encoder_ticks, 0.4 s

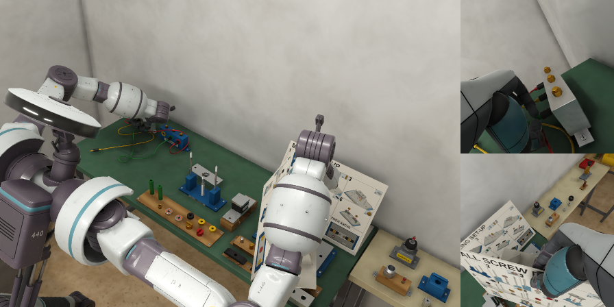R joints 126 97 -59 109 -83 100 -86, 517 -585 1285, 27 61 -75, 38 -78 -50, 0, tips 20 49 153, 29 65 153, 5 67 154. L joints 121 37 -120 81 60 -100 139, 820 408 836, 2 26 -97, 2 -97 -26, 0, tips 24 -45 133, 27 -71 135, 9 -54 93. Torso joints 421. Base. Camera -432 -896 2150, 66 40 -63, 56 -83 6
3476,3156,1373,3284,1102,3184,1065,0,20,49,153,29,65,153,5,67,154,3427,2466,682,2965,2735,912,3630,0,24,-45,133,27,-71,135,9,-54,93,421,0,0,2048

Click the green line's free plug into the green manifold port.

3476,3155,1373,3282,1104,3186,1066,0,26,92,130,29,39,139,7,51,145,3426,2466,681,2965,2735,912,3630,0,25,-52,132,28,-67,134,9,-54,93,421,0,0,2048
